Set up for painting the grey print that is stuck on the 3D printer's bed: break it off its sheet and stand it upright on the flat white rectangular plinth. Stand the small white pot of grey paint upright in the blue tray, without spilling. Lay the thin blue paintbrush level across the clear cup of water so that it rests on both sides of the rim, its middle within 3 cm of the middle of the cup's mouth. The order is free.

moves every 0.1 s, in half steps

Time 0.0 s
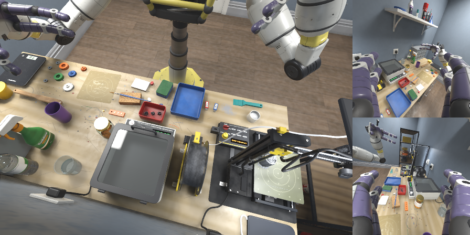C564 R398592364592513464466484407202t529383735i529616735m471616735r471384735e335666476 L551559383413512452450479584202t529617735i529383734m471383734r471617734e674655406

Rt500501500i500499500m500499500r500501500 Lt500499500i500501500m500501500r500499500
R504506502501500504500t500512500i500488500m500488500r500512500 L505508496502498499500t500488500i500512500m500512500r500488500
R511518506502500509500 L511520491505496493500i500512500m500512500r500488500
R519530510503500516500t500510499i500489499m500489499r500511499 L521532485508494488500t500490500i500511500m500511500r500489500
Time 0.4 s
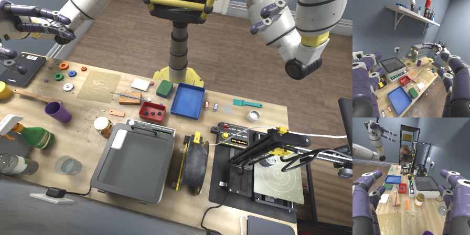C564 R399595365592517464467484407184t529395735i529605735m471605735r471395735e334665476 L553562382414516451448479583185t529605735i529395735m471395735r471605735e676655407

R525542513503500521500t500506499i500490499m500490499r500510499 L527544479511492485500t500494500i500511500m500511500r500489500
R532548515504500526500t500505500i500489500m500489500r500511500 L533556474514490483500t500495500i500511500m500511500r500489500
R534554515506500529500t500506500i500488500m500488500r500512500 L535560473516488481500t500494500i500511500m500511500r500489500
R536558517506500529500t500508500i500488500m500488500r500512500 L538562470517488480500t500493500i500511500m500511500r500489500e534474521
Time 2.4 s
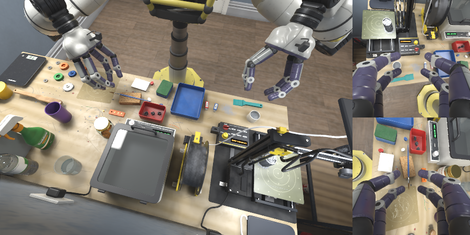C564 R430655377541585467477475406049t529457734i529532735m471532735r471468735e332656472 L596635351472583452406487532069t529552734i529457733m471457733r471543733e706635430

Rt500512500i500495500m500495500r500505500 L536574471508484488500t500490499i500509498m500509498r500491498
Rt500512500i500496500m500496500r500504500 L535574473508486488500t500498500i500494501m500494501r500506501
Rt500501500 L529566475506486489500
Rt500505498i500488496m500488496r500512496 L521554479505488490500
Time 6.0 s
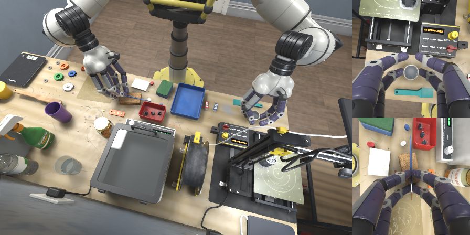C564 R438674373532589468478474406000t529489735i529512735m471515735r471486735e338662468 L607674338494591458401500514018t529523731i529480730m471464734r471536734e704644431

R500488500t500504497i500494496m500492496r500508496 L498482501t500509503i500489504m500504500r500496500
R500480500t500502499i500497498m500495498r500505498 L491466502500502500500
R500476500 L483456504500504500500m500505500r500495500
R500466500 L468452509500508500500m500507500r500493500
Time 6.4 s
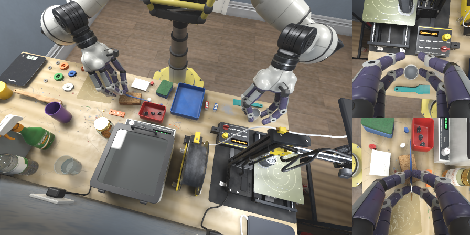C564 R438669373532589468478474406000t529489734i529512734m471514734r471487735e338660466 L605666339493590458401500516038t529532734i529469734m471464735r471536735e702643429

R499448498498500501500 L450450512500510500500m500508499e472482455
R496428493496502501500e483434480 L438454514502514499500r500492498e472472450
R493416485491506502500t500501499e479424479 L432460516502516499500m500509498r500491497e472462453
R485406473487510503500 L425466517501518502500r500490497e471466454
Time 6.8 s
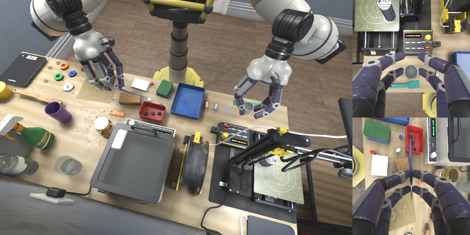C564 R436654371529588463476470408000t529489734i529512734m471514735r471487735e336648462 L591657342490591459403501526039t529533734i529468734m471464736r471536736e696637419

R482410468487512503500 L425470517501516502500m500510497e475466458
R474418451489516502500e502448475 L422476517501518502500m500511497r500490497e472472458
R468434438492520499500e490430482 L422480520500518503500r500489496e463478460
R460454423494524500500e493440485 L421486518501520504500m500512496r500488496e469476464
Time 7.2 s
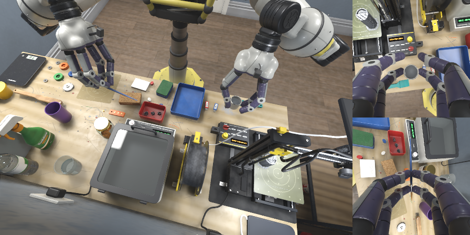C564 R430638359522586455464464414000t529489734i529512734m471514735r471487735e336636456 L574652347485591460407501538039t529533734i529468734m471464736r471536735e688631409

R456470416496524498500 L422490517503518503500m500513496e466478463
R454486413497524497500 L422498520503518503500r500487496
R454498410499524498500 L420506521500516503500m500514496
R454508410499524498500 L422512523500514503500r500486496
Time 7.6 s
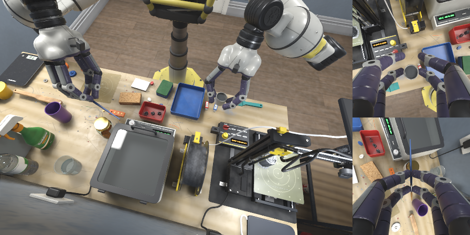C564 R420635340515587453450466420000t529489734i529512734m471514735r471487735e339629451 L557652351480591463413501548039t529533734i529468734m471464736r471536735e679629400

R454512410500526497500 L422514523500512503500m500515495r500485496
R453520411500526497500 L423518521500512503500
R455522412499524498500e527502476 L426522522500512503500m500516495r500484495e455508473
R457526410499524498500e530504474 L432522522500510503500e468488478
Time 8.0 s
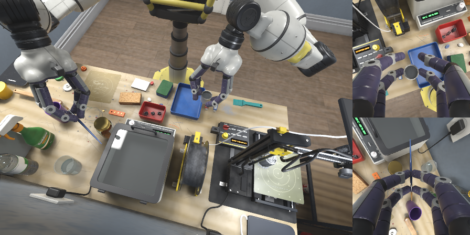C564 R410639321510588454436470429000t529489734i529512734m471514735r471487735e345627444 L541656356477591464417501555039t529533734i529468734m471465735r471536735e667632393

R455532412499524498500e530502474 L442520518501508502500m500517495r500483495e474484483
R459534419497524500500e527502479 L458516513501506504500
R461534425497522500500e527502479 L468516509501506504500m500518494r500482494
R469532440496518501500 L481512506r500481494
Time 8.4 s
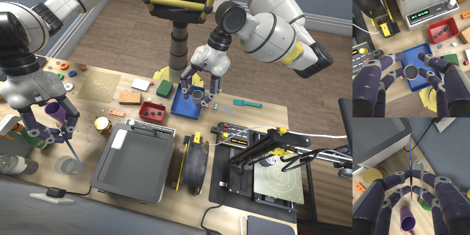C564 R401645305505589456425474439000t529489734i529512734m471514735r471487735e353625438 L532660359476591466419501559039t529533734i529468734m471465735r471535735e661630389

R477524459496512501500 Lm500519494
R486514475496508501500 Lr500480494
R495508488 Lm500520494
Lr500479493
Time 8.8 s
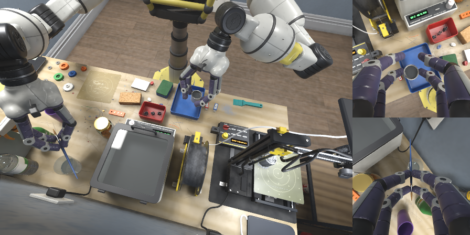C564 R398648300503589455423473443000t529489734i529512734m471514735r471487735e355625436 L532660359475591466419500559039t529533734i529468734m471465735r471535735e661631389

R500502503497500503500 Lm500521493
Lr500478493
Lm500522493
Lr500477493
Lm500523493
R500502497 L498502501r500476492
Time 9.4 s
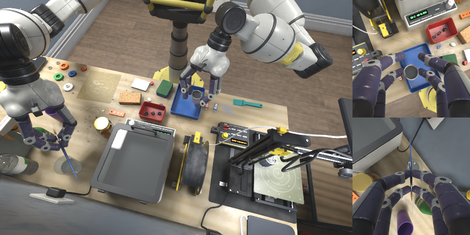C564 R398648300502589454423472443000t529489734i529512734m471514735r471487735e354626436 L532660359475590466419500559039t529533734i529468734m471465735r471535735e661631389

R495508488499504498500 L488510505m500524492
R489518478496506495500 L475520508500502500500r500475492
R484532472493506492500 L465532509500504500500m500525492
R482540470491506492500 L465538509500504500500r500474492
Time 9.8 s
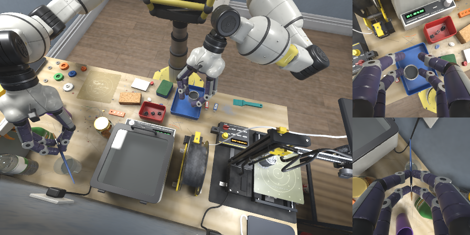C564 R396651296503588452420473446000t529489734i529512734m471514735r471487735e355627436 L527664360474591466420500560039t529533734i529468734m471465735r471535735e657633388

R483540475493506495500 L472540508
R489534481496506498500 L481538506500502500500m500526491r500473491
R496522490 L493528504
R499518498 L498518501m500527491r500472491
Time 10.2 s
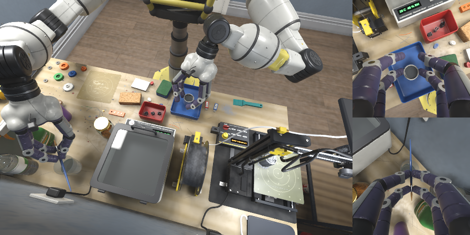C564 R394658292503586450418474450000t529489734i529512734m471514735r471487735e355631437 L523672362475591467421500561039t529533734i529468734m471465735r471535735e654637388

L500508500
R499504498 Lm500528490r500471490
hold
Lm500529490
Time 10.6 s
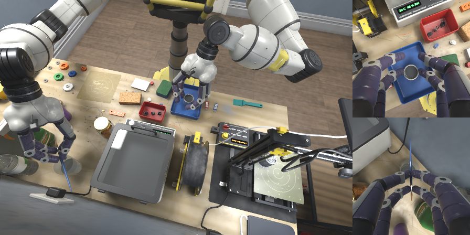C564 R394660292503586449418474450000t529489734i529512734m471514735r471487735e355632438 L523673362474591467421500561039t529533734i529468734m471465735r471535735e655638388

Lr500470490
Rt500500499i500499499m500497498r500503498 Lt500511500i500488500m500517492r500482492
Rt500494500i500505500m500503499r500497499 Lt500514500i500485500m500512493r500487493
Rt500487501i500512501m500510500r500490500 Lm500510493r500489493
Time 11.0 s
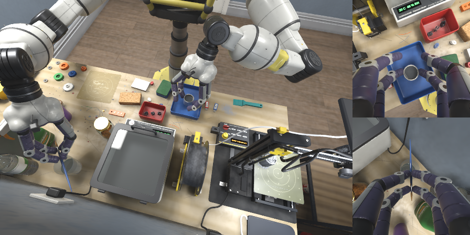C564 R394660292503586449418473450003t529485734i529514734m471515734r471485734e355632438 L523673362474591467421500561062t529544734i529457734m471464733r471535733e655638388

Rt500486501i500514501m500512501r500487501 Lm500509495r500492495
Rm500510501 Lm500507497r500494497
Lm500505498r500496498
Lm500503499r500497499
Lm500501500r500499500
R500498503 L500496500m500499501r500501500
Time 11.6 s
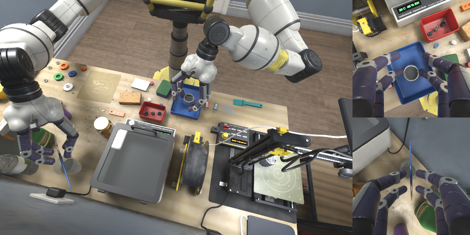C564 R394660292503586449418473450027t529473735i529526735m471527735r471473735e355632438 L523673362474591467421500561067t529546734i529454734m471463731r471537731e655638388

R500490506 L501486502m500497502r500503501
R502484509 L503476500m500496502r500504502
R502482509 L504472499m500494502r500507502
R505480512501500502500e502498499 L510466494m500493501r500507502
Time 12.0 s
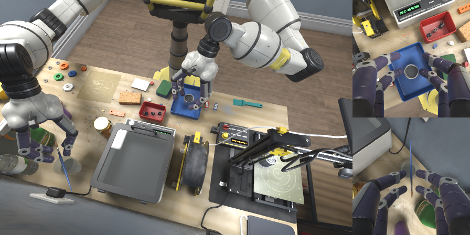C564 R394657293503586449418473450027t529473735i529526735m471527735r471473735e354631438 L523669362474591467421500561067t529546734i529454734m471459734r471541733e655636388

R509472516501500504500 L522454489499498498500m500494501
R524460519504498507500 L540444482497496500500r500503501
R542452522506498513500 L559442473496494501500
R560450520507498518500 L579448463496490501500
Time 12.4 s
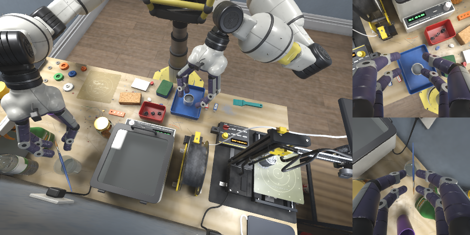C564 R399649297499587450420470449027t529473735i529527735m471527735r471473735e355627436 L531658358475590464419501559068t529547734i529454734m471454734r471546735e661630389

R570452519510498521500 L589458460496490501500
R565454523512498516500 L592468457496490501500
R557450533512500511500 L597474453496488501500
R532446543508502503500e519472486 L597478456494488500500
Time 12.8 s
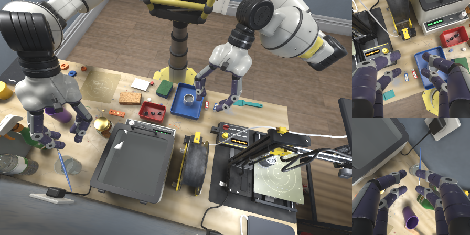C564 R411639303490589455424464446028t529473735i529527735m471527735r471473735e363618429 L551650348476588460415501553068t529547734i529454734m471453734r471546735e677626398

R508442552506502495500e491474502 L597484456493488498500
R489444557505502488500e460464521 L601488455493486498500
R476446555504504483500e441448535 L598492457493486498500
R475454548504504483500e442454540 L597492453493488498500
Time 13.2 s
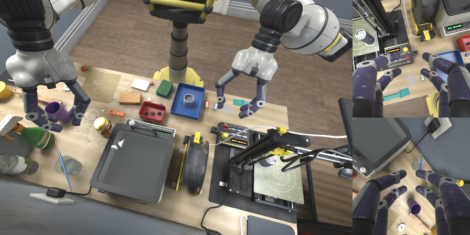C564 R411628314494590456421469448028t529473735i529527735m471527735r471473735e356611434 L572647338480587454411503545068t529547734i529454734m471453734r471546735e691623410

R477464538504502486500e458474531 L596498449494490500500
R484480524505500490500 L592506439494490500500
L583512431496492501500
L573516426
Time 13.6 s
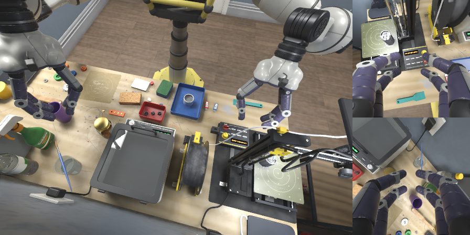C564 R408622320499590457418475448028t529473735i529527735m471527735r471473735e350608438 L592648325482585451408504540068t529547734i529453734m471453734r471546735e701621421

L558518426497500503500
L540516439
L526514454497500500500
L514510470
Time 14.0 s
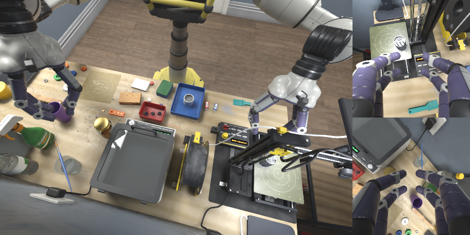C564 R408622320499591458418475448028t529473735i529527735m471527735r471473735e350607438 L602651312480585451409502540068t529547734i529453734m471453734r471546735e703622423

L502506487
hold
hold
hold
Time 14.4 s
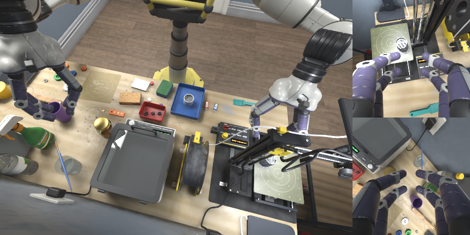C564 R408622320499591458418475448028t529473735i529527735m471527735r471473735e350607438 L602652310481585451408503540068t529547734i529453734m471453734r471546735e703622423

hold
Rt500496500i500504500m500504500r500496500 L504504486
Rt500484500i500516500m500516500r500484500 L511510472500502503500
R500500500t500475500i500526500m500525500r500475500 L513516460501504504500
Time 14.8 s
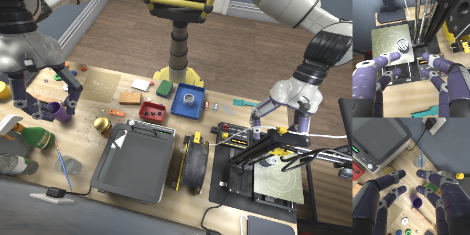C564 R408622320499591458418475448038t529468735i529531735m471532735r471468735e350607438 L603653307480585451409502540068t529547734i529453734m471453734r471546735e702623422

L513518454
L509520452501504502500
Rt500497500 L508524454
L505524464498502501500
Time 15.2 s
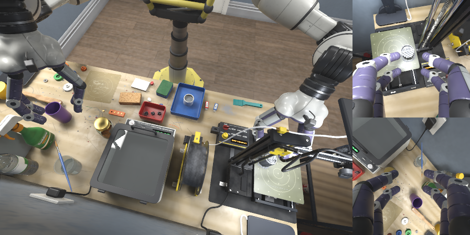C564 R408622320499591458418475448080t529448735i529553735m471552735r471448735e350607438 L605657297477585453410500543068t529547734i529453734m471453734r471546735e699625419

L503520476
R498500501499500498500 L498514486
L498512489
R500500500 L499508496
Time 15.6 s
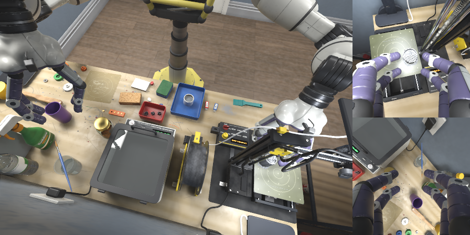C564 R408622320500591457418475448080t529448735i529553735m471552735r471448735e350608438 L605661293477585452410500544068t529547734i529453734m471453734r471546735e698627418

hold
hold
hold
L499500498t500495500i500505500m500506500r500494500
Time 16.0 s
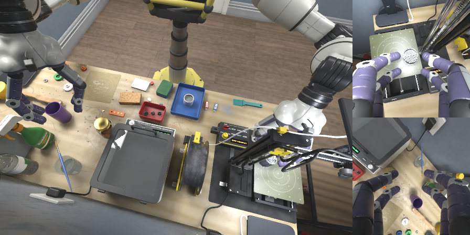C564 R408622320500590457418475448080t529448735i529553735m471552735r471448735e350608438 L605661293477585452410500543068t529547734i529453734m471453734r471546735e698627418

Lt500489500i500511500m500512500r500488500
Lt500489500i500511500m500512500r500488500
Lt500489500i500511500m500512500r500488500
Lt500489500i500506500m500512500r500488500
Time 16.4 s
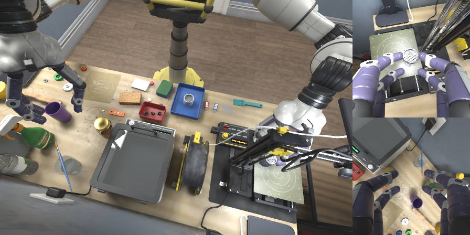C564 R408622320500590457418475448080t529448735i529553735m471552735r471448735e350608438 L605661293477585452410500543045t529534734i529463735m471466735r471534735e698627418

Lt500489500i500498500m500512500r500488500
Lt500500499i500503500m500501500r500499500
Lt500493496i500519494m500510495r500489495
Lt500484493i500534488m500523489r500477489
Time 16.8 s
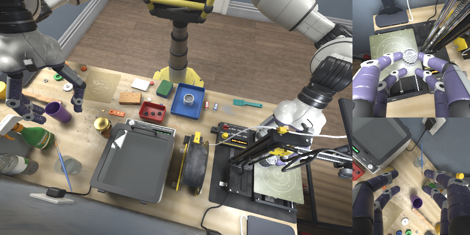C564 R408622320500590457418475448080t529448735i529553735m471552735r471448735e350608438 L605661293477585452410500543040t529530734i529464735m471475733r471524734e698627418

R500500500 Lt500475490i500542483m500533485r500467484
Li500539484m500523489r500477489
L500498500501502504500t500472490i500541484m500519492r500481492
L500498500504502507500m500518492
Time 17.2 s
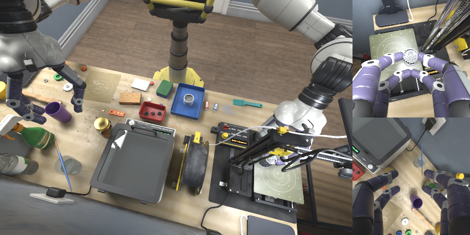C564 R408622320500591457418475448080t529448735i529553735m471552735r471448735e350608438 L605661293477585452410500543037t529529734i529466734m471490727r471510727e698627418

L503498500505500509500
L502496499505500512500
L503496497505500512500
L504496499505500512500
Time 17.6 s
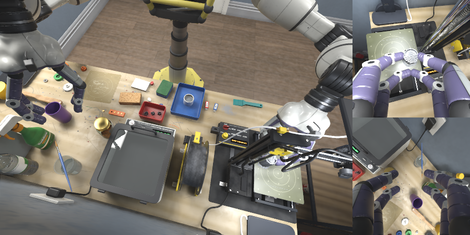C564 R408622320500590457418475448080t529448735i529553735m471552735r471448735e350608438 L606661293470584456411491544037t529530735i529467734m471490728r471509728e699627419

L503494500504500510500
L503494500502500509500t501470487i500538485r500482491
L502498499502500506500
L502498499501500504500
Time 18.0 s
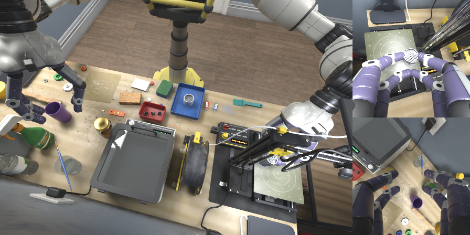C564 R408622320500590457418475448080t529448735i529553735m471552735r471448735e350608438 L606660293465584458411484543037t530530735i529467734m471490728r471509728e699627420

hold
hold
hold
hold
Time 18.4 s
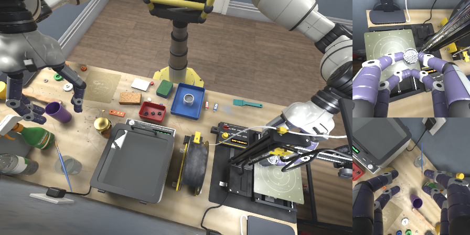C564 R408622320500591457418475448080t529448735i529553735m471552735r471448735e350608438 L606660293464583458411483543037t530530735i529467734m471490728r471509728e700627420

L495492515
L486482533502500499500
L468476549502502496500
L449474560502504496500
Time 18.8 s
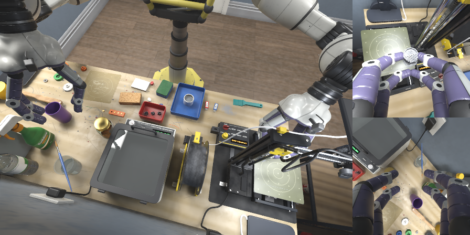C564 R408622320500590457418475448080t529448735i529553735m471552735r471448735e350608438 L601656300465584458411485544037t530529735i529467734m471490728r471509728e701626421

L431476567503506495500
L421476571503508495500
L415478570505508493500
L413480570506508495500
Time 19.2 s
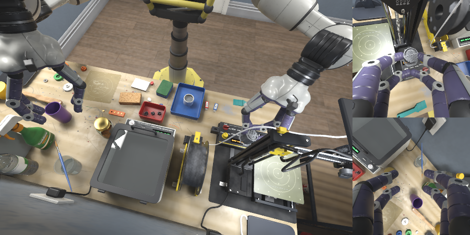C564 R408622320500591458418476448080t529448735i529553735m471552735r471448735e350607438 L585651316467586460413489547037t530529735i529467734m471490728r471509728e698625418

L412482566505506496500
R500500500 L409482566505506496500
L407486564505506496500e457494453
L407490564504506499500
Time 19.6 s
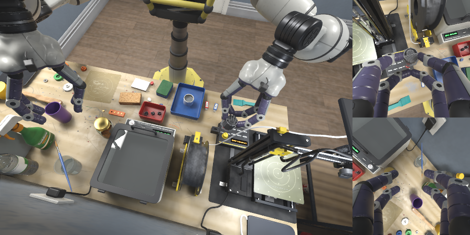C564 R408622320500591458418476448080t529448735i529553735m471552735r471448735e350608438 L567648330469587462414491549037t530529735i529467734m471490728r471509728e690625409

L409492563
R500498500500500500500 L408494561503504500500
L404496560502504499500
L404498560
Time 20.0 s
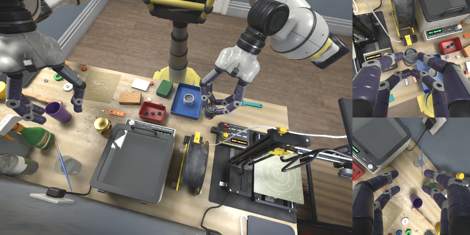C564 R408622320500591458418476448080t529448735i529553735m471552735r471448735e350607438 L547647343469588463414491551037t530529735i529467734m471490728r471509728e678625399

L407500557
L407498557
L402500558503504500500
L407502557
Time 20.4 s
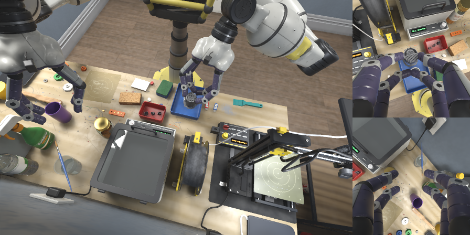C564 R408622320500591458418476448080t529447735i529553735m471552735r471448735e350607438 L527647356469588464415492552037t530529735i529467734m471490728r471509728e661625388

L407502557
L408502559501504502500
L408506559
L408508559498506501500e421474470
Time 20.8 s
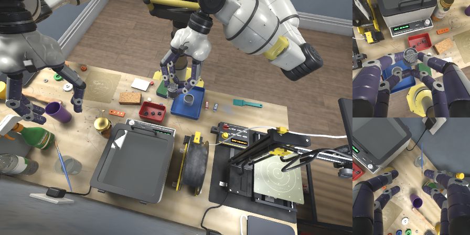C564 R408622320500591458418476448080t529447735i529553735m471552735r471448735e350607438 L507648368469588464415492553037t530529735i529467734m471490728r471509728e640624380

L409512563e420456474
L412514563497504500500e414468477
L412518563496506501500
L412524563496506501500e410478485
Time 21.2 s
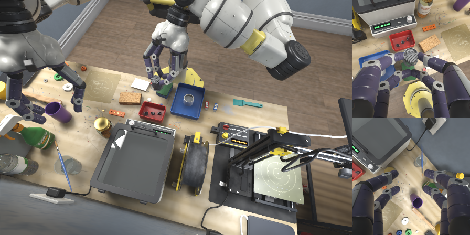C564 R408622320500591458418476448080t529447735i529553735m471552735r471448735e350608438 L488652382469587462417495555037t530529735i529467734m471490728r471509728e620617374

L424522555496504501500e427458489
L437520549496504501500e434470494
L455520536
L469518522498504501500
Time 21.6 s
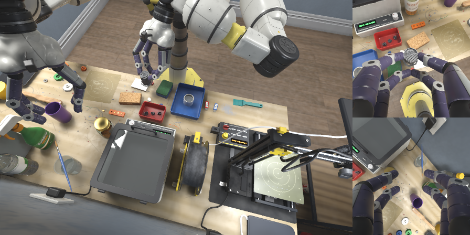C564 R408623320500591458418476448080t529447735i529553735m471552735r471448735e350608438 L475656391470586459417498556037t530529735i529467734m471490728r471509728e603611373

L487506509
hold
hold
hold
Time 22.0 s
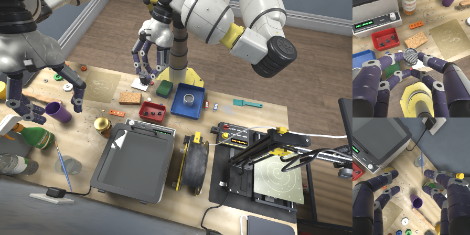C564 R408622320500591458418476448080t529447735i529553735m471552735r471448735e350608438 L474657392469586459418497557037t530529735i529467734m471490728r471509728e602612373

L489508509
L478518517498502501500
L470530523497502500500
L470538526497502500500
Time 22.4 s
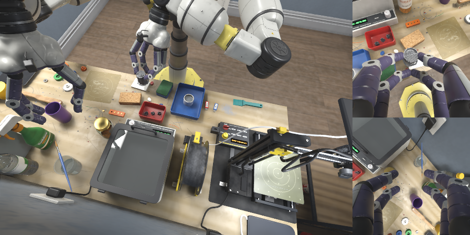C564 R408622320500591458418476448080t529447735i529553735m471552735r471448735e350608438 L469661396468586459418498558037t530529735i529467734m471490728r471509728e597613373

L471544528497502500500
L477546522497502500500
L486538512
L492532507498502501500
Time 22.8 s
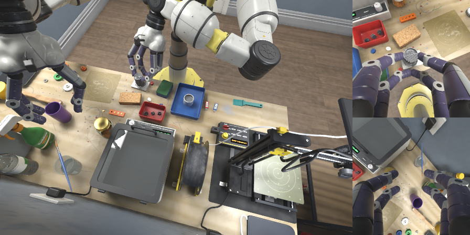C564 R408622320500591458418476448080t529447735i529553735m471552735r471448735e350608438 L465670399469585457419499558037t530529735i529467734m471490728r471509728e591618374

L497524503
L498516501t500471487i501538486
L500508500
L501502502
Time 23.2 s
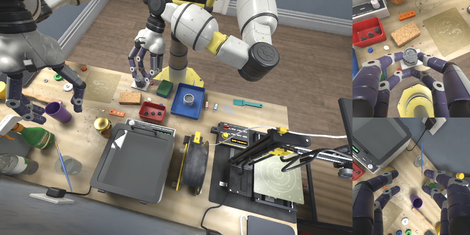C564 R408622320500591458418476448080t529447735i529553735m471552735r471448735e350608438 L465673400468584457419499559037t530528734i529466735m471490728r471509728e591620374

hold
hold
Lt500479491i500531489m500514493r500486493
Lt500493498i500511498m500505498r500495498
Lt500501500i500499500m500499500r500501500
